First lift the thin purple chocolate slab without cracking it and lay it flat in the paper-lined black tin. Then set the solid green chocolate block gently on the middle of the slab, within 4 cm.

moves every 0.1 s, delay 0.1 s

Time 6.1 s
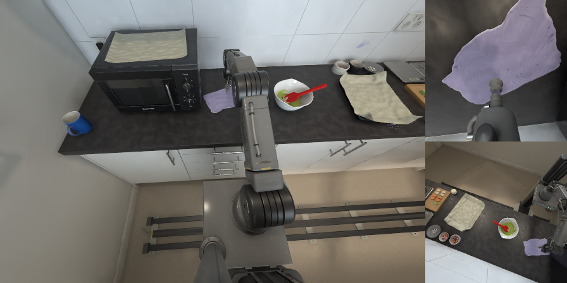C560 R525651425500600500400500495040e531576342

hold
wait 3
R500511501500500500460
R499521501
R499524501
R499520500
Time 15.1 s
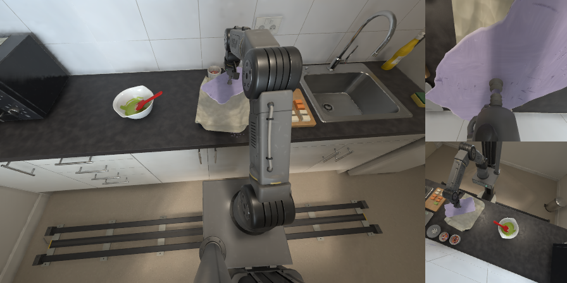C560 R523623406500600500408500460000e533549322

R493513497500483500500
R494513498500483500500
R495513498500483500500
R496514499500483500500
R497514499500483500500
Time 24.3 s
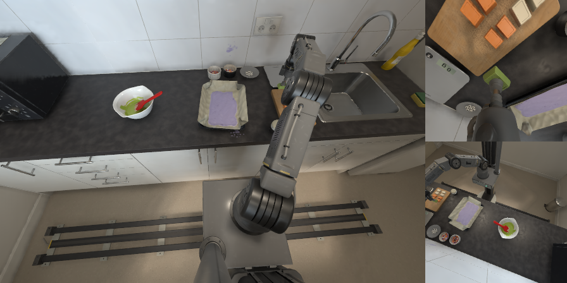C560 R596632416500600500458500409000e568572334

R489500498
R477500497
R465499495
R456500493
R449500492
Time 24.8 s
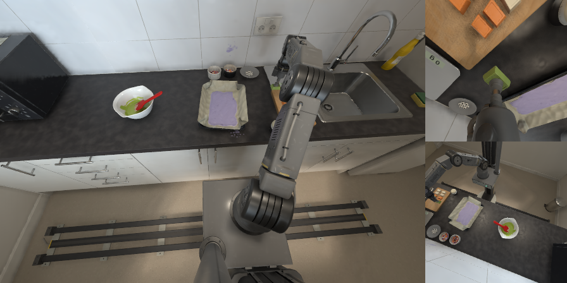C560 R581633414500600500458500409000e561564331

R446499492
R446500492
R447500492
R447500492
R446500492
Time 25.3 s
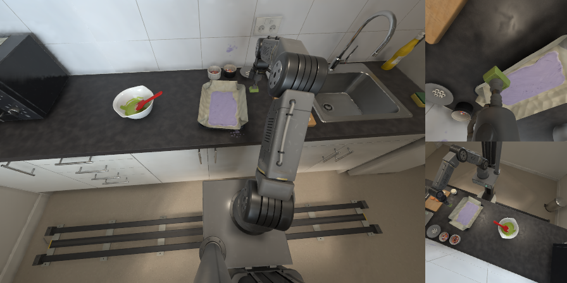C560 R551633410500600500458500409000e549554327

R446503491
R448507492
R451516493
R456526493
R468535495
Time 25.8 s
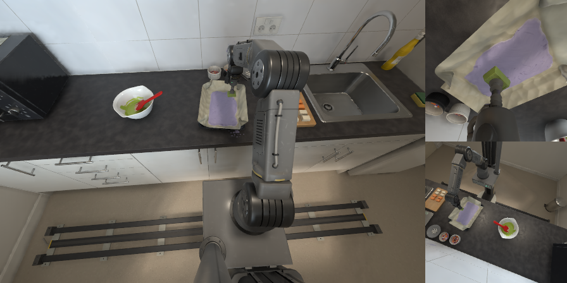C560 R523640405500600500458500409000e537554327

R481540497
R492536499
R498527500
R500517500
R500511500
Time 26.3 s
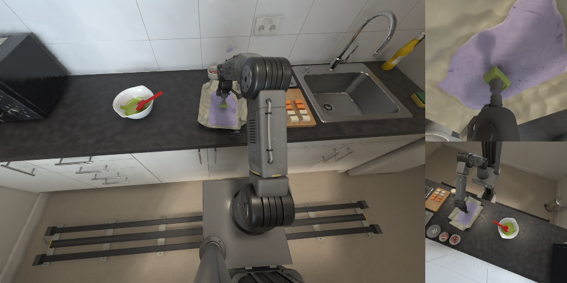C560 R518657404500600500458500409000e535560332

R500506500
R500504500
R501503500
hold
R500501500
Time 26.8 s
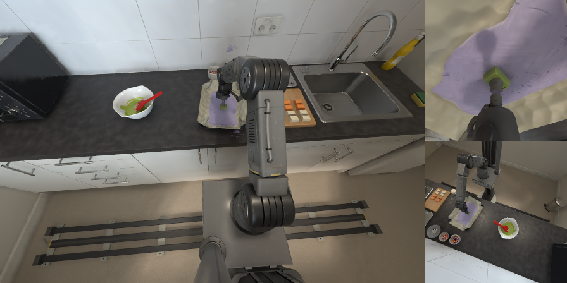C560 R518659404500600500458500409000e535561333

hold
R500501500
hold
hold
R500501500500500500530
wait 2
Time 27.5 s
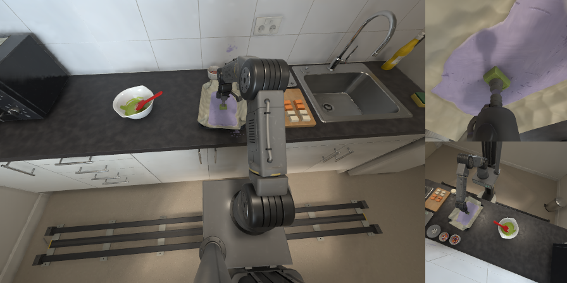C560 R518659405500600500458500409000e534562333

hold
hold
hold
R500498500
R500494500
R500488500
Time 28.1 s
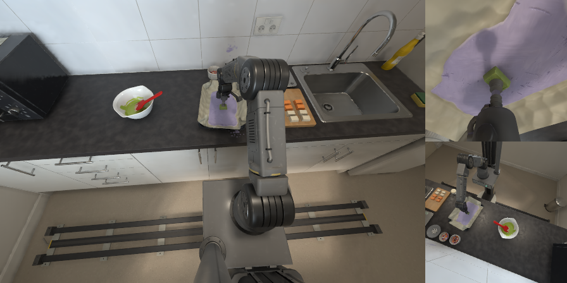C560 R518659404500600500458500409040e535561333

R500482500
R500474500
R500465500
R500460500
R500459500
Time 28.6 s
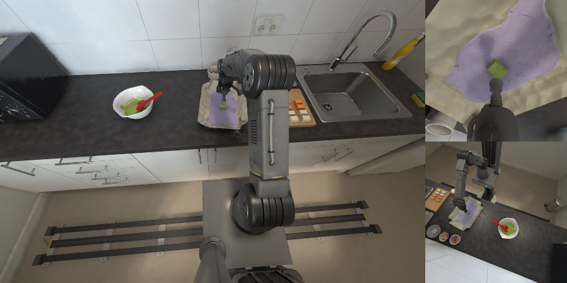C560 R518644404500600500458500409040e535554328

R500465500
R500473500
R500483500
R500493500
hold
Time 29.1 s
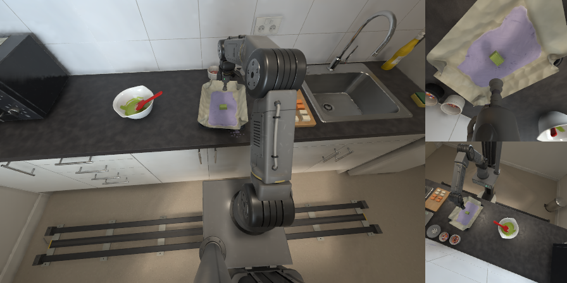C560 R518629404500600500458500409040e536551324

hold
hold
hold
hold
hold
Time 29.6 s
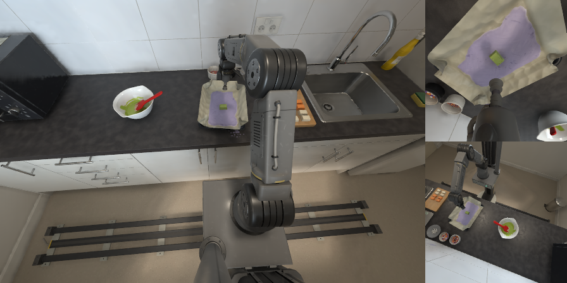C560 R518629404500600500458500409040e536551324

hold
hold
hold
hold
hold
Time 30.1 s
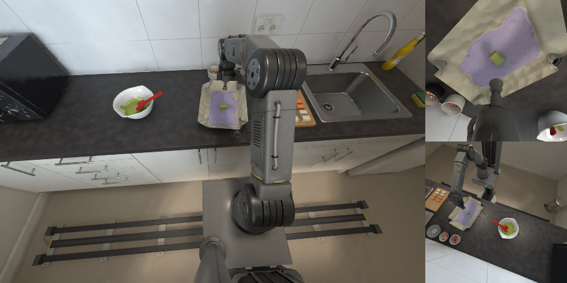C560 R518629404500600500458500409040e536551324

done
